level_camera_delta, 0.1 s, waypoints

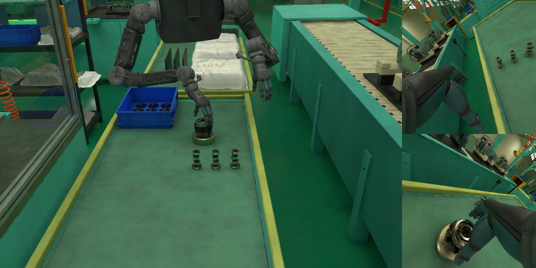R -9 754 1580, 0 100 -1, 64 0 -77, 96, tips 15 -11 123, 21 102 125, 4 105 126, -13 105 122. L 249 639 1581, 0 100 0, -26 0 97, 96, tips 15 12 123, 21 -106 124, 4 -106 125, -13 -107 122. Base. Camera 874, -1 47 88, 100 3 0

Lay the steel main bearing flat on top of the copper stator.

R484447495t500498500i501503499m500501500r500501500 L500499500t500500500i500500500m500500500 B500500500
